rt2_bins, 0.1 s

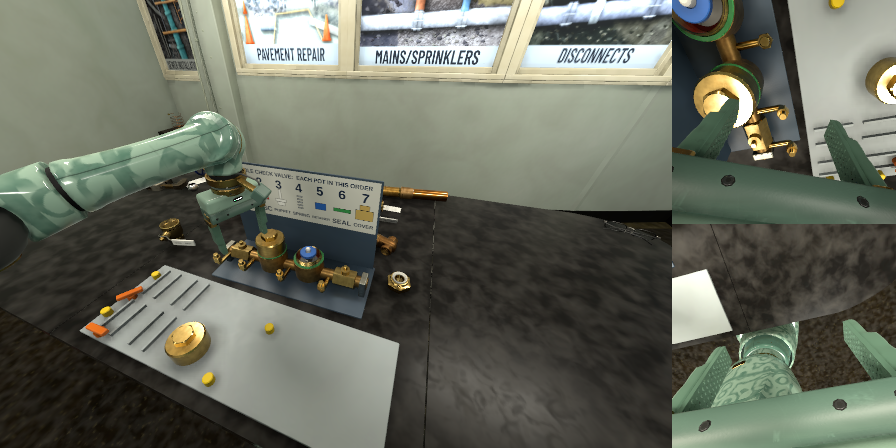R 339 -285 408, 0 0 -100, -25 -97 0, 110. L 597 249 170, 0 1 -100, -79 61 0, 85. Base. Head 6 36. Camera 216 9 499, 80 8 -59, 10 -100 0

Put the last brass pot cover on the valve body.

0 128 128 128 128 128 128 0 111 135 124 128 128 138 59 128 128 128 128 128
